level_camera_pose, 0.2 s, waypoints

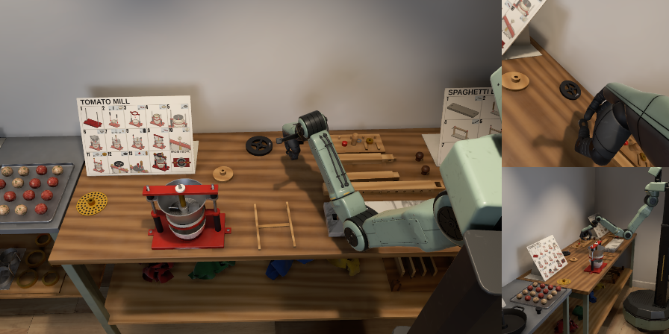R 125 1008 1056, 0 100 1, -20 -1 98, 7, tips 22 37 129, 24 72 131, 8 54 79, -14 50 69. Base. Camera 1948, -1 72 70, 100 2 0
R531752514500600501480499598007t500500500i500500500m500500500r500500500 B500500500

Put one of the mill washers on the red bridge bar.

R522748506500600500477500597000t500504498i501495498
